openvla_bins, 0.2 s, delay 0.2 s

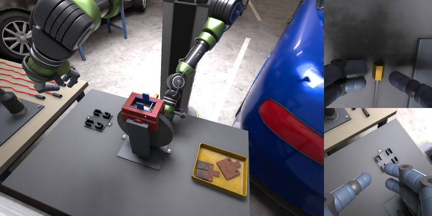R -295 -70 489, -30 21 93, 74 -57 37, 17, tips 0 -18 145, 12 17 147, -12 17 147. L 16 95 809, -7 72 69, -40 61 -68, 26, tips 0 22 129, 12 -21 131, -12 -21 131. Base. Camera 675, 3 -67 -74

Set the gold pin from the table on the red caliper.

128 128 128 128 128 128 35 128 128 128 128 128 128 128 128 128 128 130 130 128 128 128 53 128 128 128 128 128 128 128 128 128 128 128 128
